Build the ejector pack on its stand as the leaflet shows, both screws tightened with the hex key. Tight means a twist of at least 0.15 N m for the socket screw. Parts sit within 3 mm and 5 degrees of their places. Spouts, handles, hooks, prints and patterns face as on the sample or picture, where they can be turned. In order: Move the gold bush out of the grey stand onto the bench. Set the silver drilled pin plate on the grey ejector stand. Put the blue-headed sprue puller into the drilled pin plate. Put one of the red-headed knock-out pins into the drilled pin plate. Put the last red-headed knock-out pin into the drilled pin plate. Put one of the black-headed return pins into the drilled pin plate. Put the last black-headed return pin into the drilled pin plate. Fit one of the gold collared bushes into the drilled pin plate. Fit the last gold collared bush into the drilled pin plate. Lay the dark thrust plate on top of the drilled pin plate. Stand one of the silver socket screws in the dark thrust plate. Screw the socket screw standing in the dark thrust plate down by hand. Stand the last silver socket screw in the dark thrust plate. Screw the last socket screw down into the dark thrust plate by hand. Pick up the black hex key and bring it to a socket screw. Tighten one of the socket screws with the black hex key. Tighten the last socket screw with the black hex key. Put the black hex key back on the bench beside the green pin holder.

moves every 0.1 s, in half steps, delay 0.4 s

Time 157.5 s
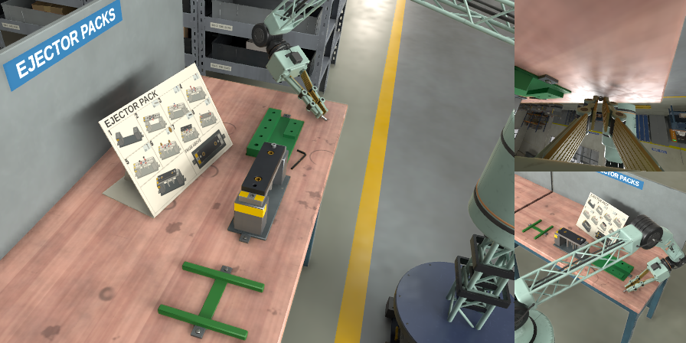C540 R565706583557549434576500565011e586585585

R481440452512502510500
R471442426518502516500
R465446412522502518500
R463452404524504518500
R461454403524504520500
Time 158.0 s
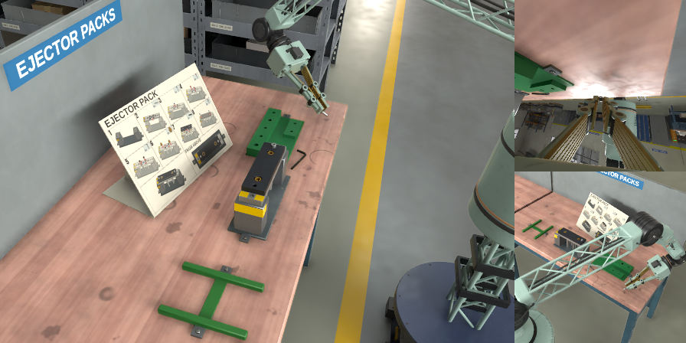C540 R564700581556550434577500564011e586578584

R461456402522504520500
R461456403522504520500
R461458403522506520500
R461460401522506520500
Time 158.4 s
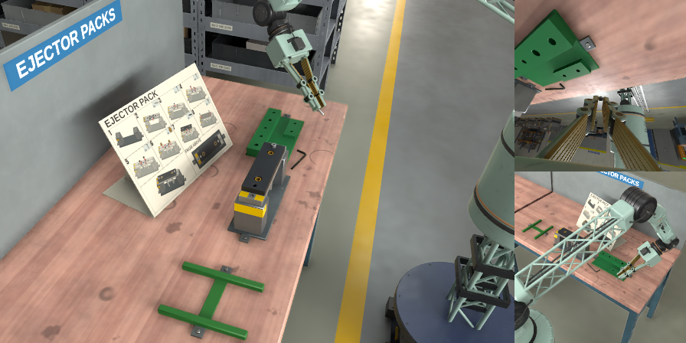C540 R558689564549565441578499563011e586550569

R461462401522504518500
R461462401520504518500
R461462401520504518500
R463464400522504518500
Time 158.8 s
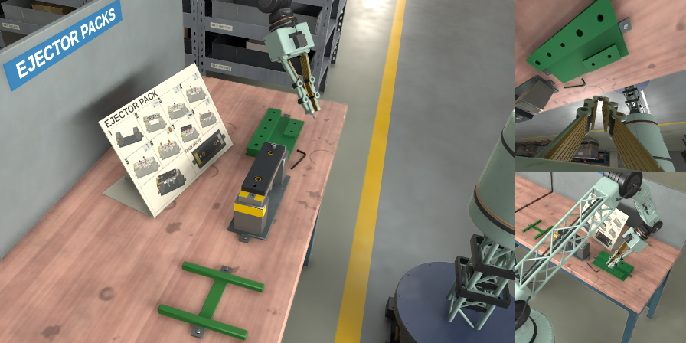C540 R550681544538579452579499561011e589526549

R461466401522504518500
R461468399522504518500
R461468401522504518500
R461470399522504518500
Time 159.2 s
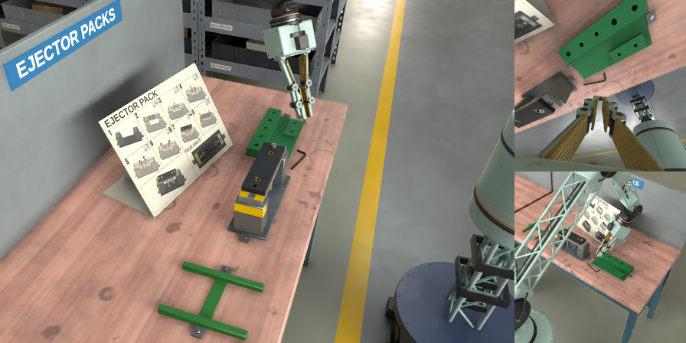C540 R543673524527590465581499559011e593509528

R463472398522504516500
R461476399522504516500
R461478399522504516500
R461480397522502518500
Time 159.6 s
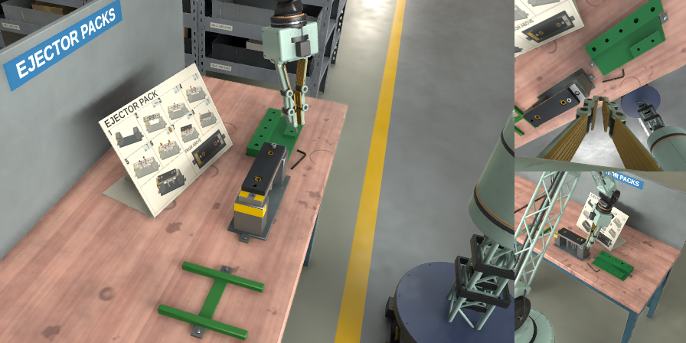C540 R535667504515597480583499556011e599497507

R461484395522502518500
R461488395522504518500
R461498397524504516500
R461506397524504516500
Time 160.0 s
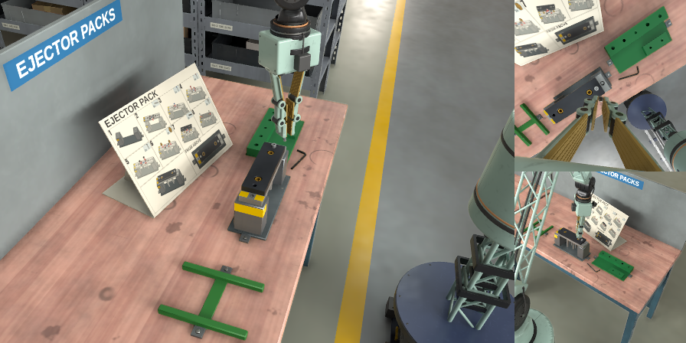C540 R527662483504600496584498554011e603491486

R463524406524502516500
R469540420522502516500
R479546448516502514500
R490540474510500510500
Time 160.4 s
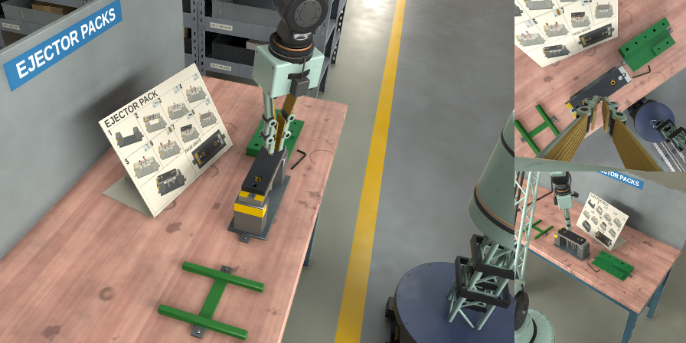C540 R519659462494599513586499552011e605491466

R498524494
R500510502500500502500
hold
hold
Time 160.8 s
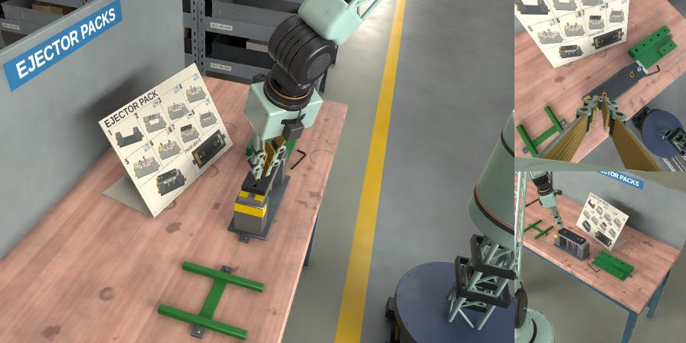C540 R512666445486595529587498549011e601500448

hold
hold
R500508500
R500514502
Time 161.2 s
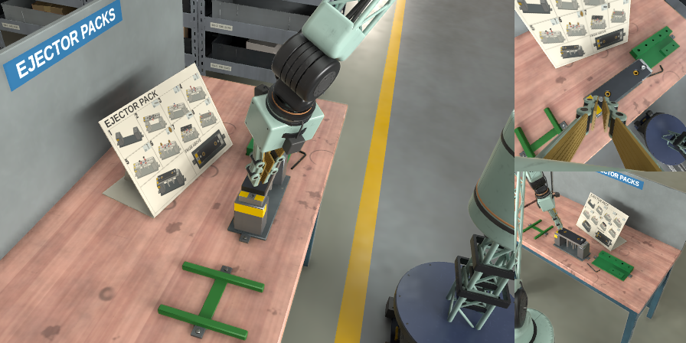C540 R512669444483594530587500549011e600501445

R498518502
R500516500
R500516500
R500514500
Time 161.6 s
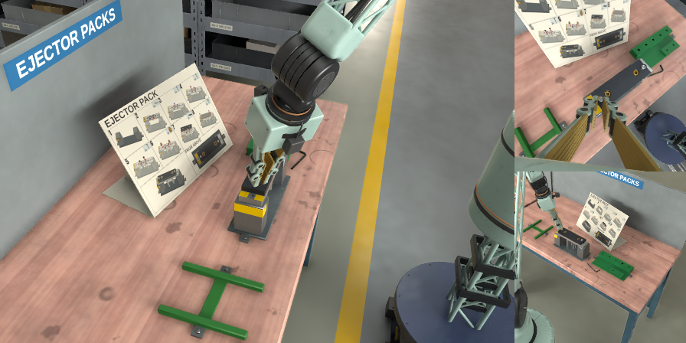C540 R512670444483594530587499549011e600502445

R500508500
hold
hold
R500500500
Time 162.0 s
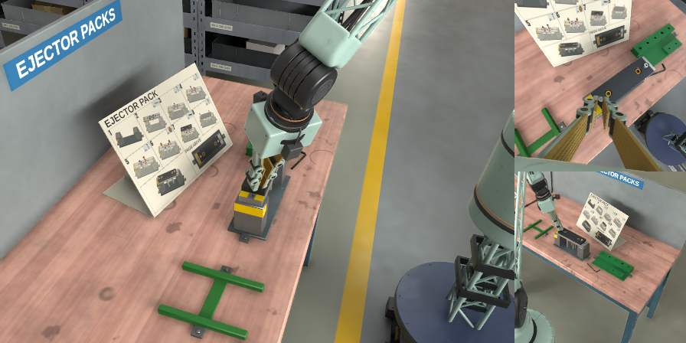C540 R512673444483594531587499549011e598504445

R500500500500500500512
hold
R500500500
hold
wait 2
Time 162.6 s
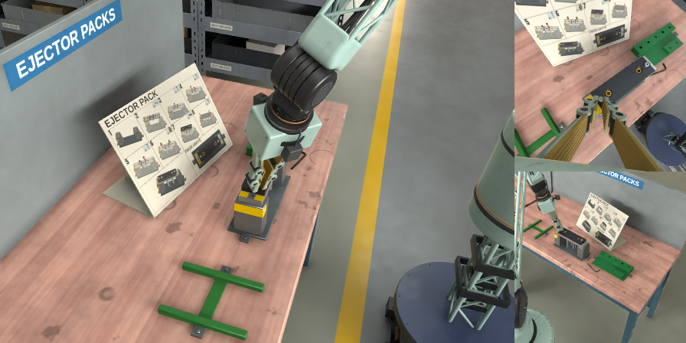C540 R512674444483594531587499549011e598504445

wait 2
R500486502496498498500
R498474504492494496500
R498476508484486490500
R496492510478480484500
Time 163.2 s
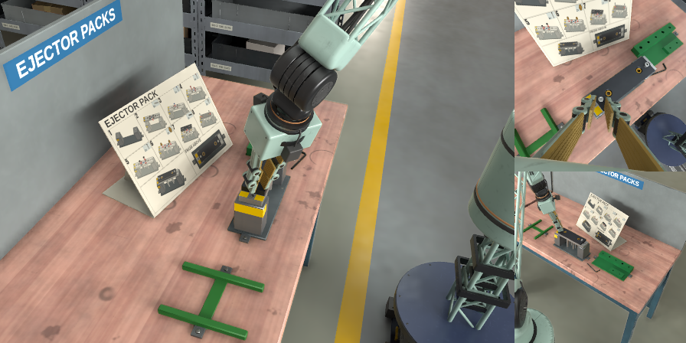C540 R512674444483594531587499549024e598504445

R494500512474478480500
R494498512474478480500
R494498510474478480500
R494500510476480482500
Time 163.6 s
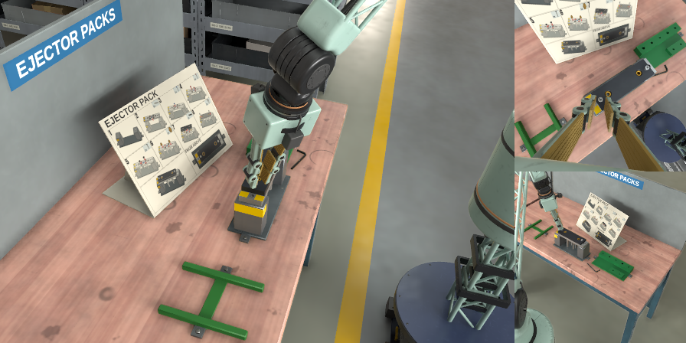C540 R512670445486596523583499555024e599501449

R496500506484488488500
hold
hold
hold
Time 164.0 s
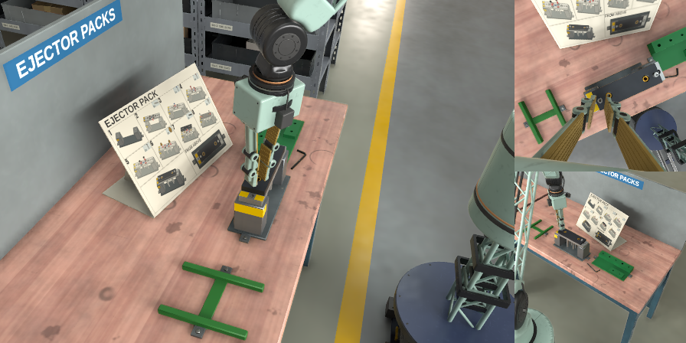C540 R510670447496600505574499567024e596502459

hold
hold
R500506500500488500500
R498512500500478500500
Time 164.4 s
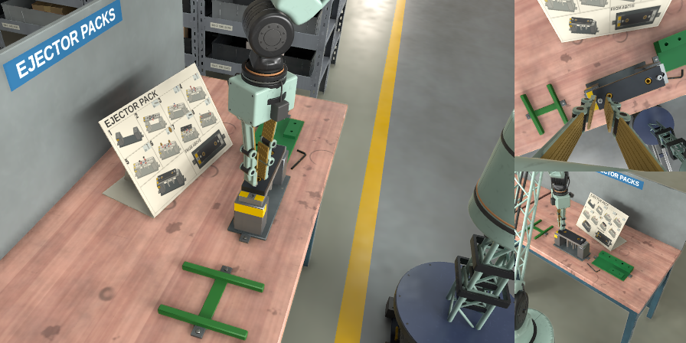C540 R510670448500600500571500570024e593503464

R498518500500472500500
R500518500500470500500
R500516500500470500500
R500512500500474500500
R500506502500486500500
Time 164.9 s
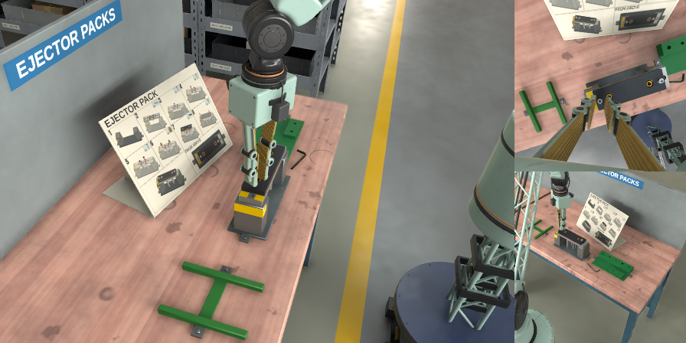C540 R510671448500600500566500575024e593504464

hold
R500500500
R500500500500500500477
hold
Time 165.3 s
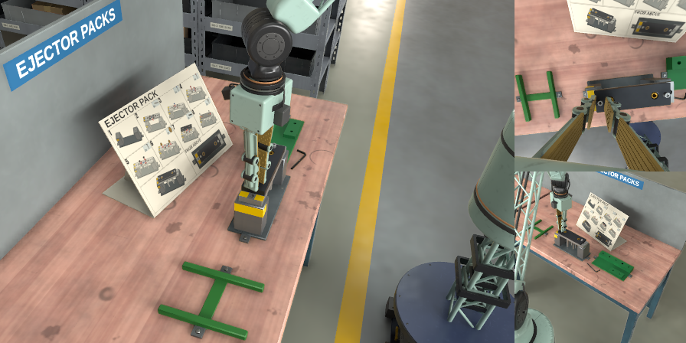C540 R510674448500600500549500587024e591506463

R500500500
hold
hold
hold
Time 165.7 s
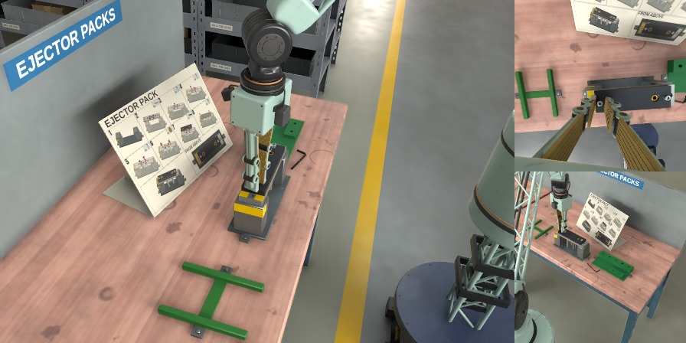C540 R510675448500600500547500588023e591506463

R502500500500506500500
R502500500500534500500
R500500500500564500500
R500500500500582500500
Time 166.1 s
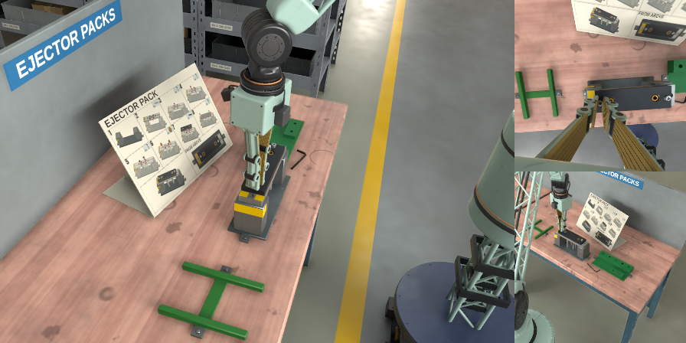C540 R510675448500600500547500588011e591506463

R502500500500586500500
R502500500500586500500
R502500500500586500500
R502500502500586500500
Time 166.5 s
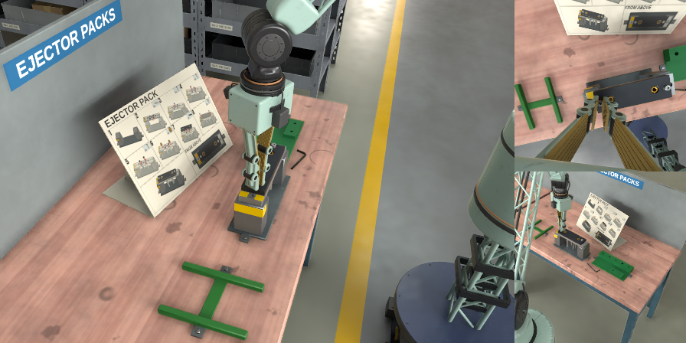C540 R510675448500600500560500580010e591506463

R502500500500586500500
R502500500500586500500
R502500500500586500500
R502500502500586500500
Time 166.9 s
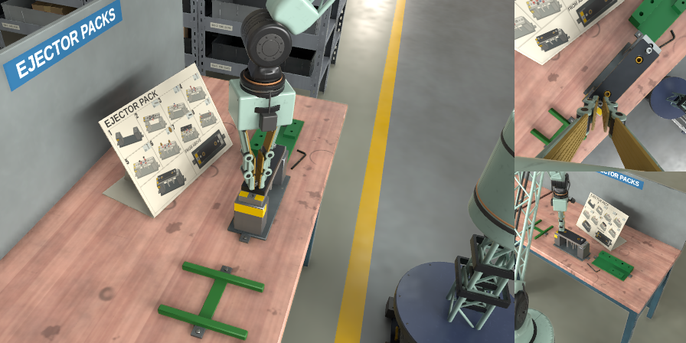C540 R510675448500600500597500523010e591506463

R502500502500584500500
R502500500500584500500
R502500500500578500500
R502500500500560500500
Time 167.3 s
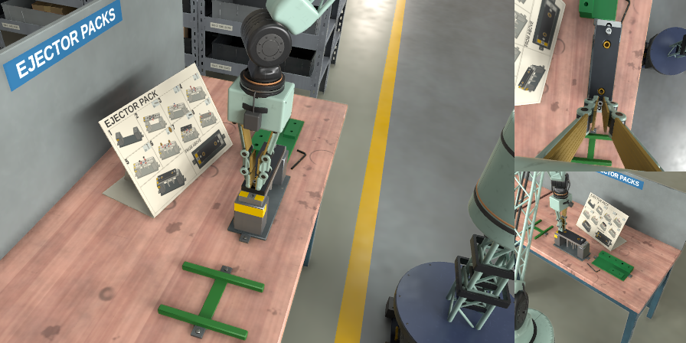C540 R510675448500600500593500462010e591506463

R502500502500538500510
R502500502500520500509
R502500500500510500500
hold
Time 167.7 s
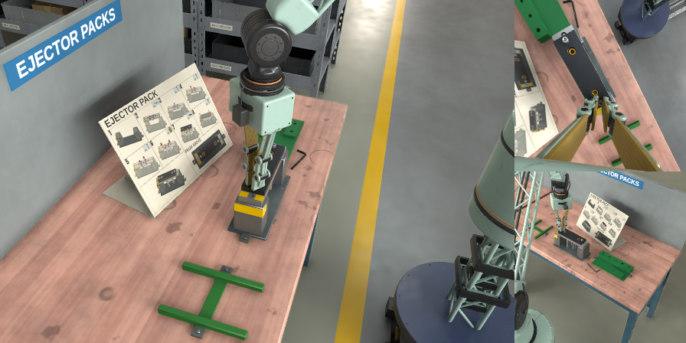C540 R510675448500600500556500417010e591506463

R500498500
hold
hold
hold
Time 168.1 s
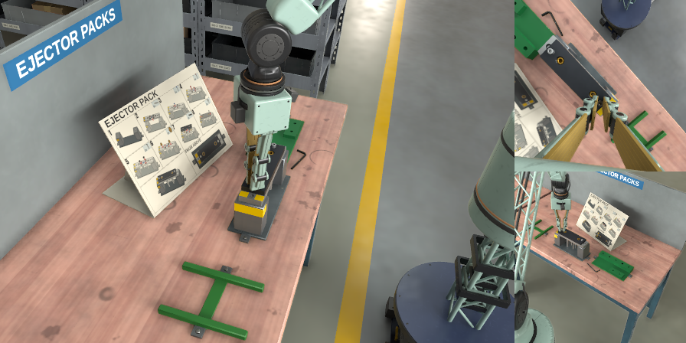C540 R510675448500600500539500408019e591506463

hold
R500500500500464500500
R500500500500430500500
R500500500500414500500
R500500500500414500500
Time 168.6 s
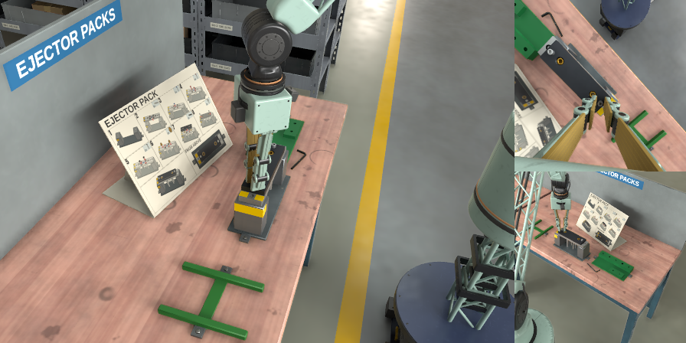C540 R510675448500600500538500408020e591506464

R500500500500412500500
R500500500500412500500
R500500500500412500500
R500500500500412500500
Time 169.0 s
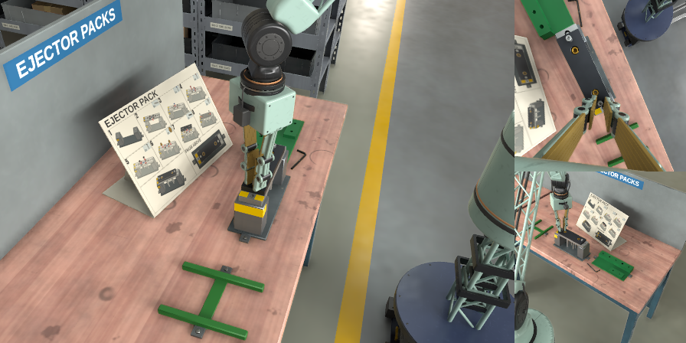C540 R510675448500600500571500429019e591506463

R500500500500414500500
R500500500500414500500
R500500500500414500500
R500500500500414500500
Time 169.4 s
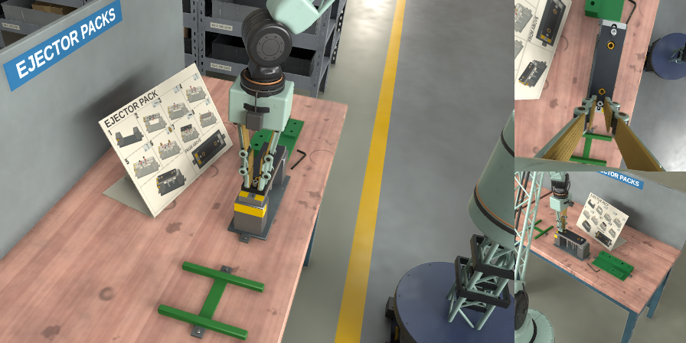C540 R510675448500600500599500484019e591506463

R500500500500412500500
R500500500500412500500
R500500500500414500500
R500500500500414500500
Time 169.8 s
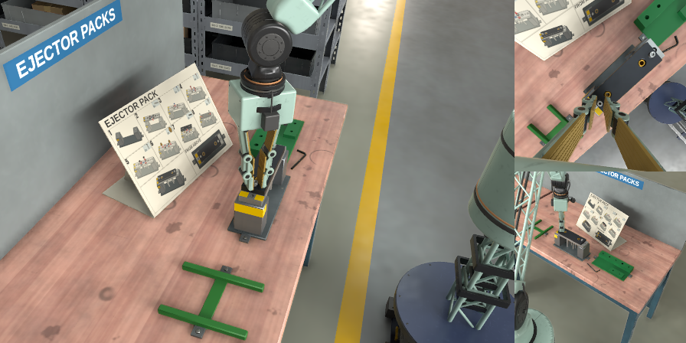C540 R510675448500600500589500545019e591506463

R500500500500412500500
R500500500500414500500
R500500500500414500500
R500500500500412500500
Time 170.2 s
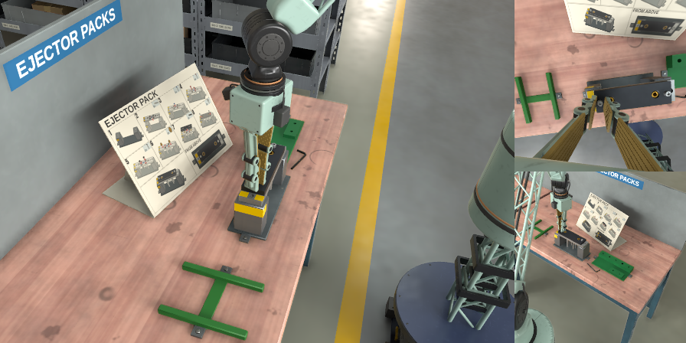C540 R510675448500600500546500589019e591506463

R500500500500414500500
R500500500500414500500
R500500500500412500500
R500500500500412500500
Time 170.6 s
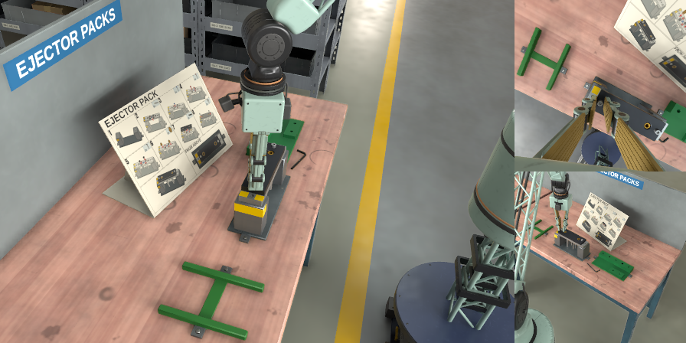C540 R510675448500600500486500599019e591506463

R500500500500414500500
R500500500500414500500
R500500500500414500500
R500500500500414500500
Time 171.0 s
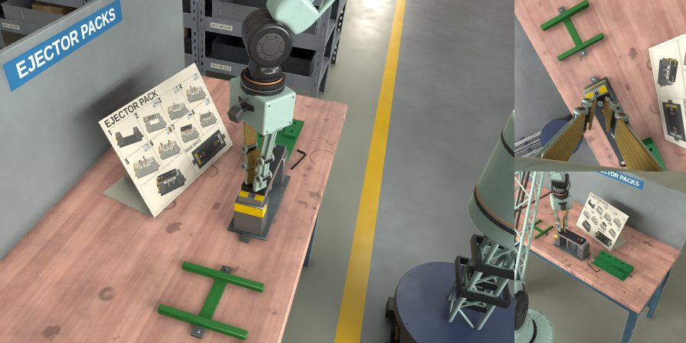C540 R510675448500600500437500577020e591506463

R500500500500414500500
R500500500500412500500
R500500500500412500500
R500500500500412500500
